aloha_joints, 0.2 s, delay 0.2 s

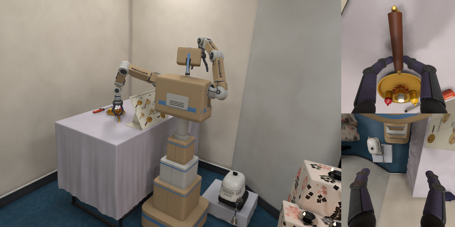R joints 160 -18 -131 49 15 105 156, 282 34 1421, 0 0 -100, 0 100 0, 126, tips 0 -74 146, 0 74 147. L joints 56 136 -116 102 -36 14 16, -89 638 954, 0 -1 -100, -76 65 -1, 18, tips 0 18 145, 0 -17 146. Torso joints 599. Base. Camera -1725 -909 1765, 81 49 -33, 53 -84 6
[0.984, 2.366, -2.027, 1.776, -0.631, 0.253, 0.288, 0.14, 0.000, 0.018, 0.145, 0.000, -0.017, 0.146, 2.795, -0.306, -2.293, 0.856, 0.268, 1.837, 2.716, 1.00, 0.000, -0.074, 0.146, 0.000, 0.074, 0.147, 0.599, 0.000, 0.000, 0.000]

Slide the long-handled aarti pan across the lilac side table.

[0.977, 2.392, -2.154, 1.670, -0.531, 0.344, -0.006, 0.03, 0.000, 0.004, 0.139, 0.000, 0.004, 0.138, 2.795, -0.307, -2.293, 0.856, 0.268, 1.837, 2.717, 1.00, 0.000, -0.074, 0.146, 0.000, 0.074, 0.147, 0.599, 0.000, 0.000, 0.000]
